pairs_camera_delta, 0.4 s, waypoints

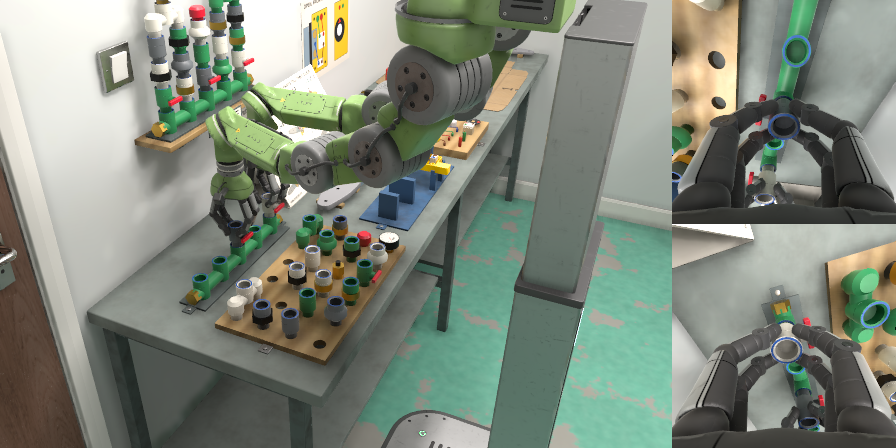R -172 -66 1654, 1 86 52, 78 32 -54, 10, tips 19 -10 146, 18 17 146, -18 18 146, -18 -13 146. L -235 7 1537, -1 84 55, -97 -15 20, 11, tips 20 12 146, 18 -14 146, -18 -15 147, -18 15 147. Base. Camera 904, 0 -85 -53

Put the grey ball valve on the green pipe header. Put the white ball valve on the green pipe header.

R: position x=+0 y=-21 z=-13 rotation rx=-0.1 ry=-0.1 rz=+0.0 grip=+29 thumb thumb_x=-1 thumb_y=-15 thumb_z=+0 index index_x=+0 index_y=+13 index_z=+0 middle middle_x=+0 middle_y=+14 middle_z=+0 ring ring_x=+0 ring_y=-12 ring_z=+0 | L: position x=+0 y=-14 z=-15 rotation rx=+0.1 ry=+0.1 rz=+0.1 grip=+24 thumb thumb_x=-1 thumb_y=+11 thumb_z=+0 index index_x=+0 index_y=-11 index_z=+0 middle middle_x=+0 middle_y=-12 middle_z=+0 ring ring_x=+0 ring_y=+10 ring_z=+0 | base forward=+0 left=+0 turn_left=+0.0
